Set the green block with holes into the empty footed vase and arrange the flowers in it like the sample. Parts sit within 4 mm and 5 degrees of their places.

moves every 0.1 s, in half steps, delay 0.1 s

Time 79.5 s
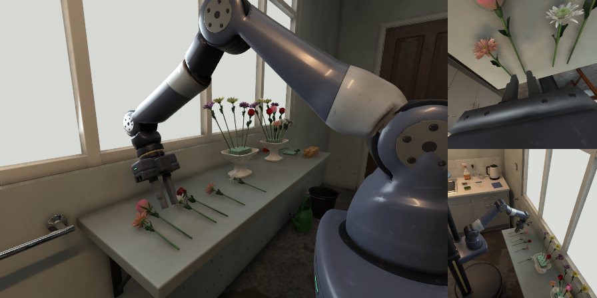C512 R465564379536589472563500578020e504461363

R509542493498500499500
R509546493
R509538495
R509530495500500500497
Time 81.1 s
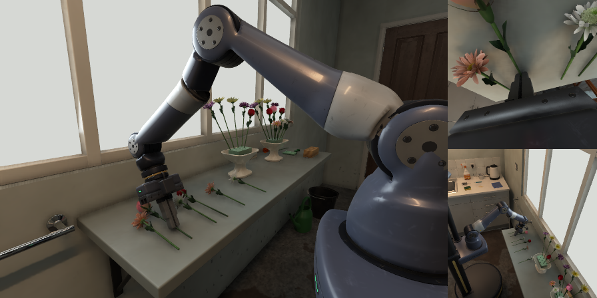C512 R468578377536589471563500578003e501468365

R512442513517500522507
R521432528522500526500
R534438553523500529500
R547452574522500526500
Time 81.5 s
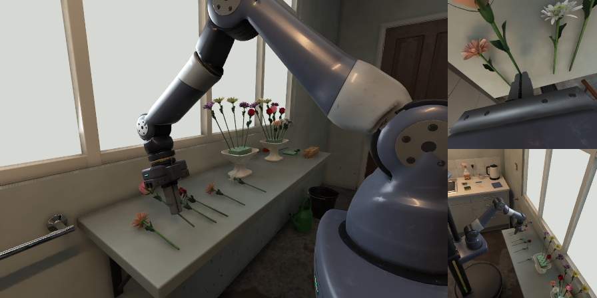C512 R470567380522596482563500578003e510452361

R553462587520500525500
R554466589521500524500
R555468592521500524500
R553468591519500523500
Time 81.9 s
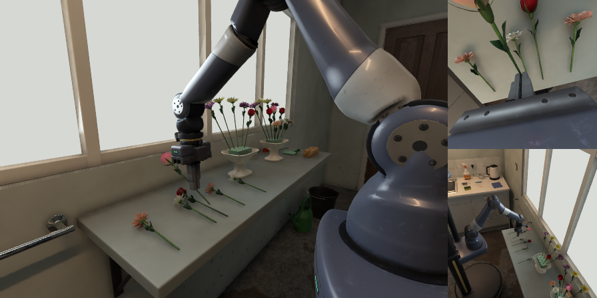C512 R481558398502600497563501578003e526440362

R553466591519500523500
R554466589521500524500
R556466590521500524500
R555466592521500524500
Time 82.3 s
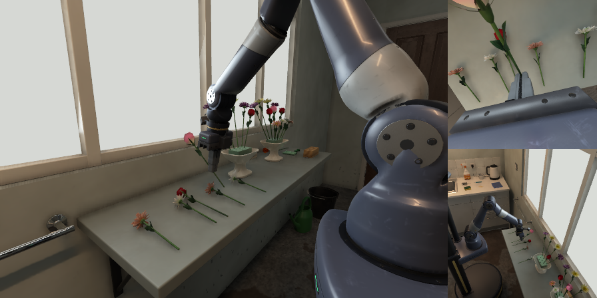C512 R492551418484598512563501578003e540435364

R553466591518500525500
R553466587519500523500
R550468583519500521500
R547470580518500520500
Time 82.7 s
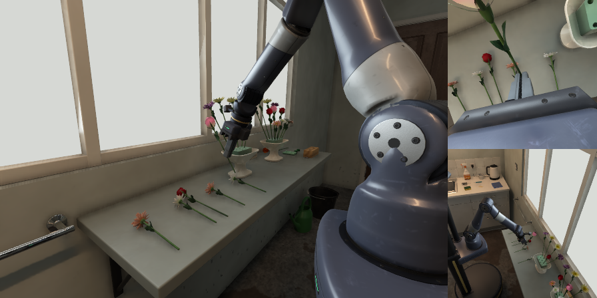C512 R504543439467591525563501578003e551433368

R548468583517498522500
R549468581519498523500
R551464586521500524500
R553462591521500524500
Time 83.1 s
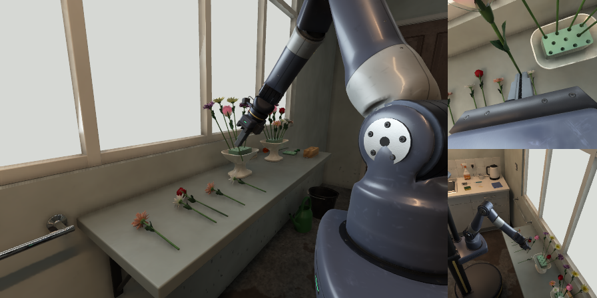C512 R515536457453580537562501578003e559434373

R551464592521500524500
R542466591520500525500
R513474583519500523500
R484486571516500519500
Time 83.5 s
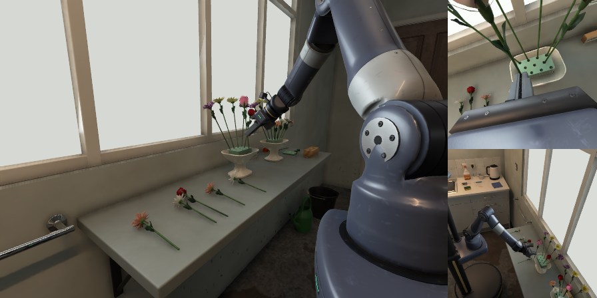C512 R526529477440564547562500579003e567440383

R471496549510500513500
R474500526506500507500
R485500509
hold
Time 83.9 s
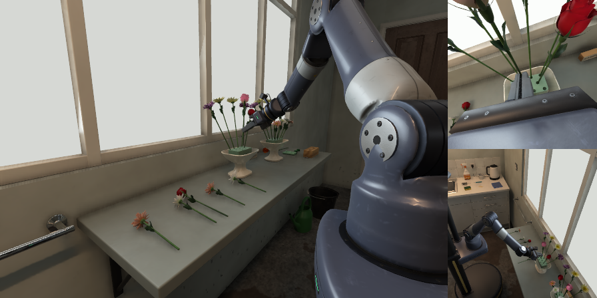C512 R522527489433554552562500579003e566446390

hold
hold
hold
R498498495
hold
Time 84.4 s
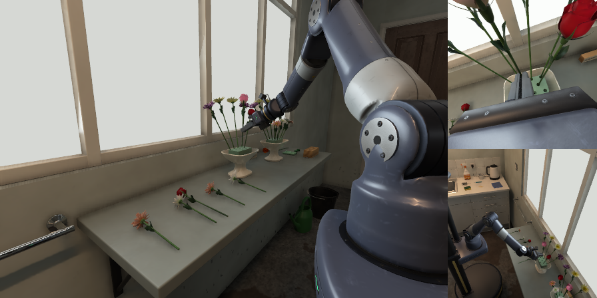C512 R521527489433553552562500579003e566446390

hold
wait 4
R495508502
R489516506502502501500
R491520505
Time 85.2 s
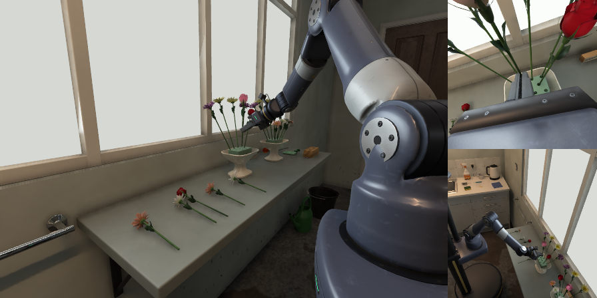C512 R521528489433553552562500579003e565447391

R497520501
R501522498
R501526498
R498528499499500497500
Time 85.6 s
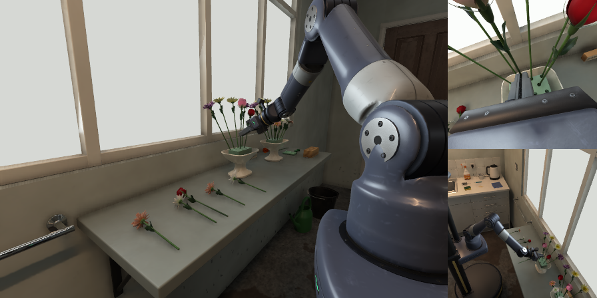C512 R519533490434553553562500578003e565449393

R497524501496500494500
R497518501494500493500
R498514499496500494500
hold
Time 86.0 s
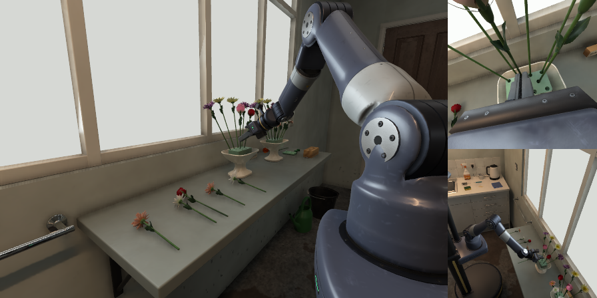C512 R519538490435556552562500578003e564452395

hold
hold
hold
R500498500500500500517
hold
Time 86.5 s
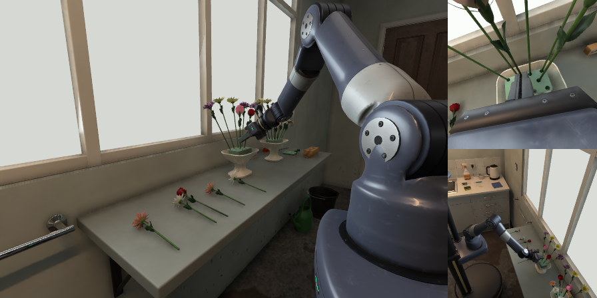C512 R519539490436557551562500578003e563452395

hold
hold
hold
hold
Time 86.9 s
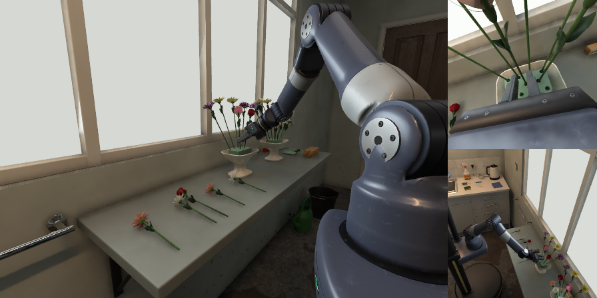C512 R519539491436558551562500578020e563452395

R518492483497500497500
R533484468492500492500
R533484446487500484500
R523494427481498477500
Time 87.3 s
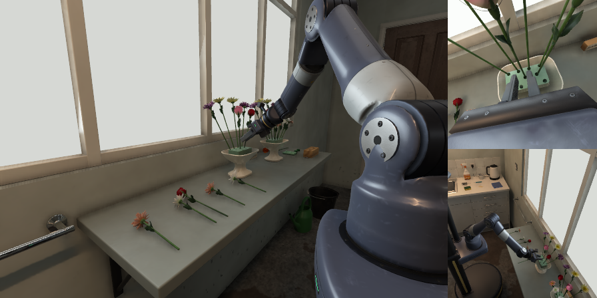C512 R523537486439562549562500578020e565449393

R498508421478498474500
R476522423477500471500
R463530428477500471500
R463530428477500471500
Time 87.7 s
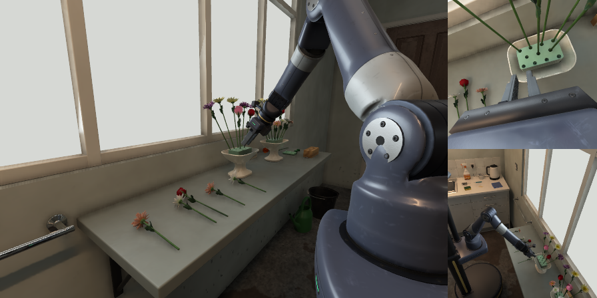C512 R522540470453580537562500578020e562441384

R463528428477500471500
R461528426477500471500
R463528426477500471500
R462528424477500471500
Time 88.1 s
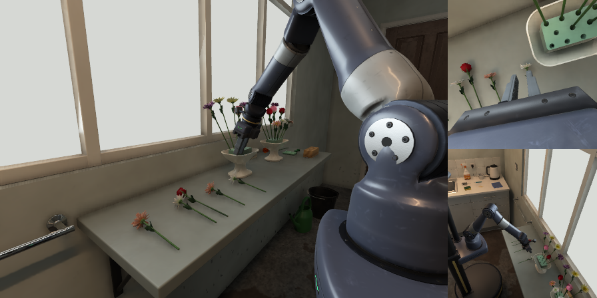C512 R513547454471593523562500578020e553439379

R463528422475500470500
R463528422475500470500
R462526424475500470500
R460524423475500470500
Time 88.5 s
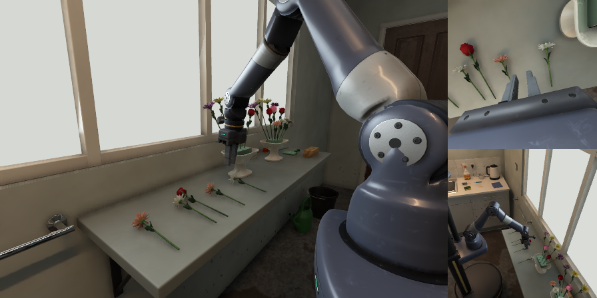C512 R505553437493600505562500578020e543441377

R460524423477500471500
R462524424477500471500
R462524424475500470500
R464522425477500471500
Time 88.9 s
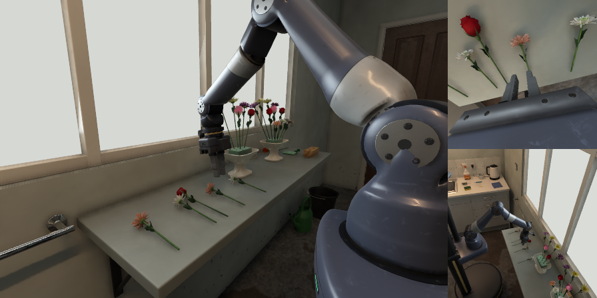C512 R496559420516598488562500578020e530447377

R467520434480500475500
R473516444482502480500
R480512459486502486500
R488506476491500490500
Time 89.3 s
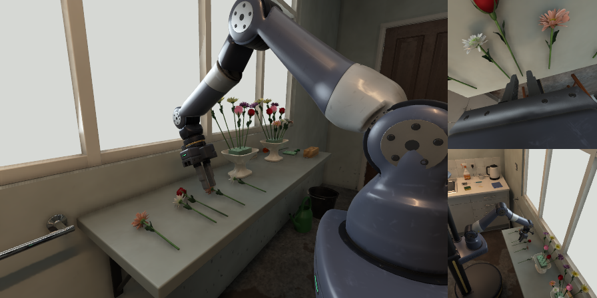C512 R489563407533591474563500578020e518456377

R496502488
hold
hold
hold
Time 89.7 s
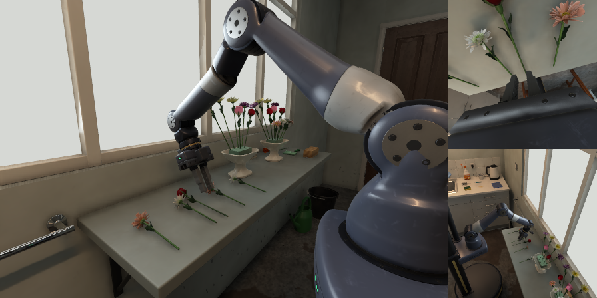C512 R488564404536589471562500578020e515459377

hold
hold
R502498501
hold
R502498501
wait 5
R505514498
R508530497
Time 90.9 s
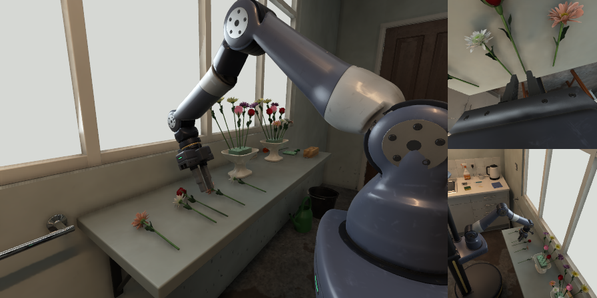C512 R488564405536589471562500578020e516459377

R509542495
R509546493
R509540495
R506530496500500500497
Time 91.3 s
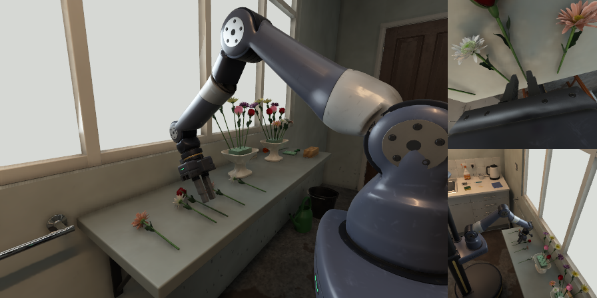C512 R489573404536589471562500578020e514463379

R506520496
R503516497500500500497
R503510499
R503502499502500501497
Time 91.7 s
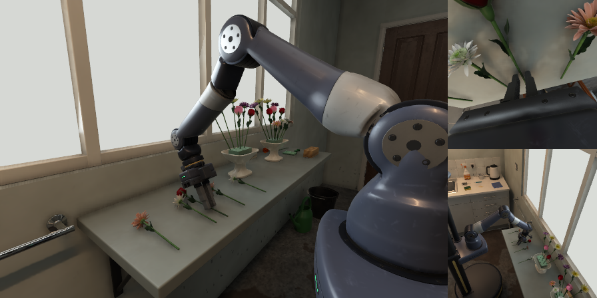C512 R490578403536589471562500578014e513466380

hold
R501498498500500500497
hold
R502498501500500500497
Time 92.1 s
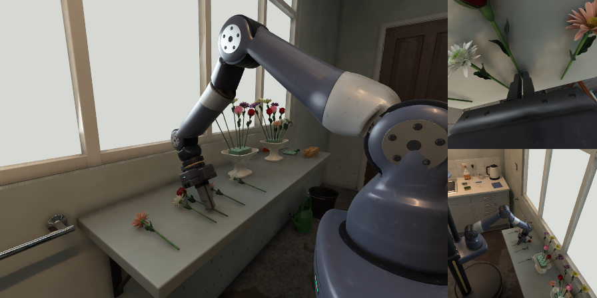C512 R490578403536589471562500578006e513466380

hold
hold
R503480499506498507500
R504460500512498513500
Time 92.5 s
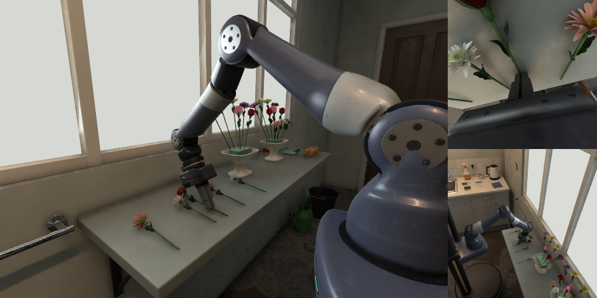C512 R490578403536589472562500578003e513466380

R512444507518496518507
R518436518523496523500
R528438533526496526500
R536446545528496527500
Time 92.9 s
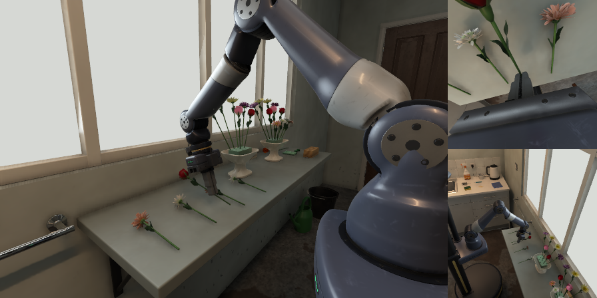C512 R493566406522597487560497580003e521451374

R541456554528496527500
R544460561526496526500
R542460565526494526500
R542460567528494527500
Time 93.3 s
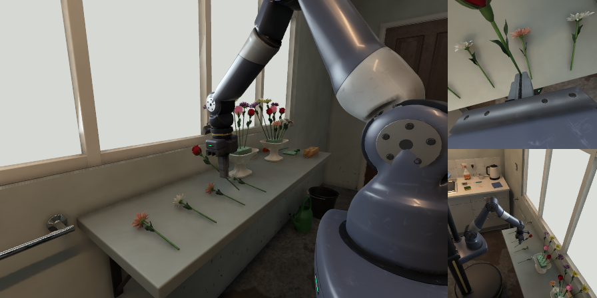C512 R502556419502600507559493580003e536439369

R539460568528496527500
R538460570526496526500
R533462568524496525500
R530464564524496525500
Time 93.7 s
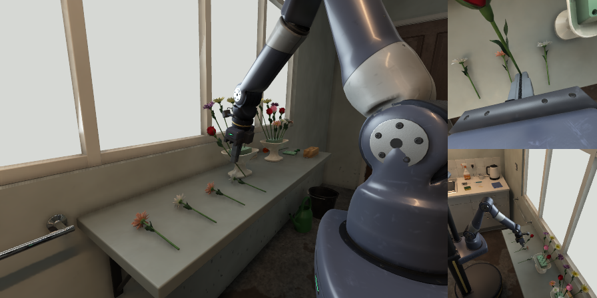C512 R510547434482595527558488581003e548433366

R525464560524496521500
R521470554521498517500
R515474547517498518500
R514474545515496517500
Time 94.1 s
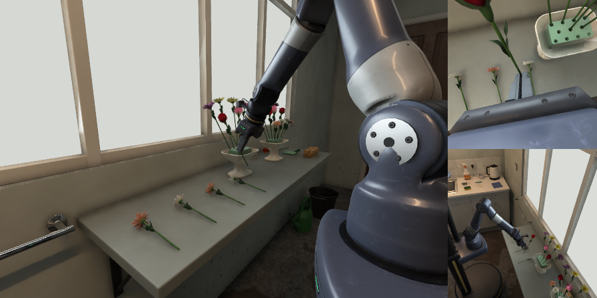C512 R515540447467585541558484580003e555431366

R514474545515496515500
R512476544515498515500
R510474545515498515500
R510472550517498516500
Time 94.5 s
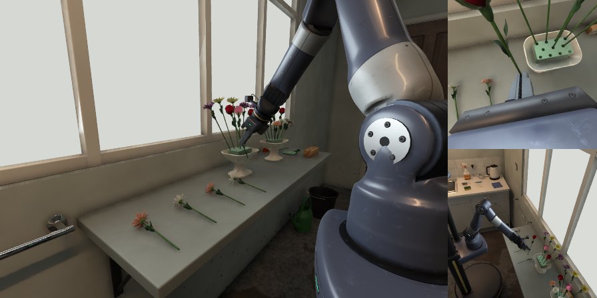C512 R518535457457575549559482579003e559432369

R508472555518496518500
R503470562520496519500
R486478566520496519500
R470484563519498517500
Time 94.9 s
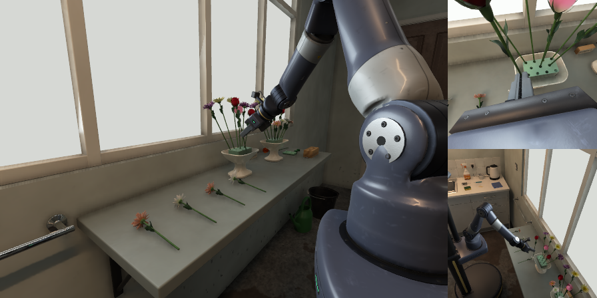C512 R519529470446561558559479578003e562434374

R466492545513498512500
R473498523508500508500
R487500510
hold
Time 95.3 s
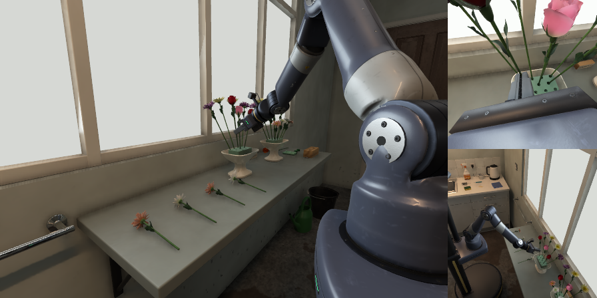C512 R513528479441552562560477576003e560439381

R501498498
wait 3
R499498497
hold
hold
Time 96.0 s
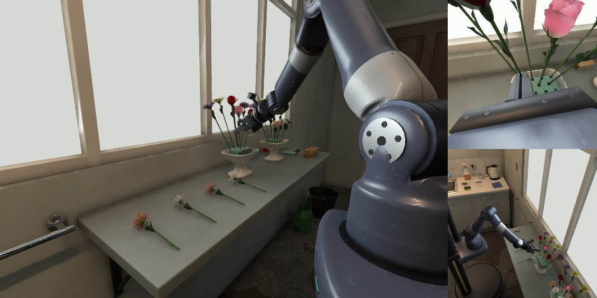C512 R513528479441552562560477576003e560440382

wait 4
R498506506
R495514513502500501500
R495520511
R500520506
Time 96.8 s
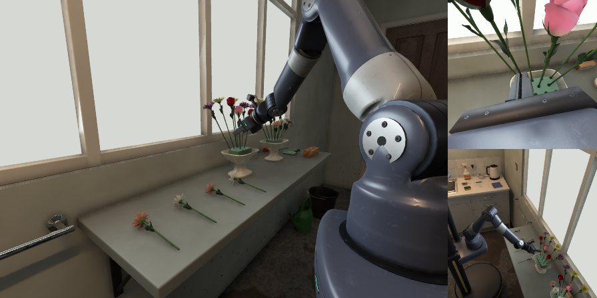C512 R512530480441551562560477576003e559441383

R503518503
R503520503
R503526503
R505528504
